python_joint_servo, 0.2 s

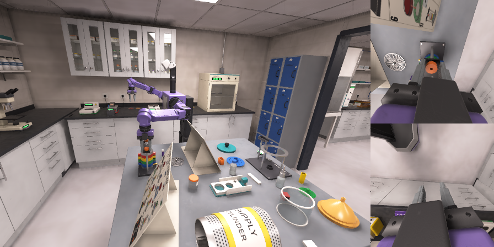R joints 110 66 94 108 -22 -139 -3, 451 -298 312, 0 0 -100, 98 19 0, 38. L joints 133 90 53 67 -53 -119 95, 396 692 187, -1 1 -100, 98 -22 -1, 36. Torso joints 821. Base. Camera 462 1578 646, -32 -89 -32, -95 32 4
right.servo_j([1.924, 1.149, 1.633, 1.878, -0.381, -2.424, -0.059])
right.gripper.move(0.038)
left.servo_j([2.323, 1.563, 0.931, 1.172, -0.918, -2.069, 1.655])
left.gripper.move(0.036)
torso.move(0.821)
base.move(0.000, 0.000, 0.000)

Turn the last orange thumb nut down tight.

left.servo_j([2.334, 1.572, 0.928, 1.181, -0.924, -2.070, 2.285])
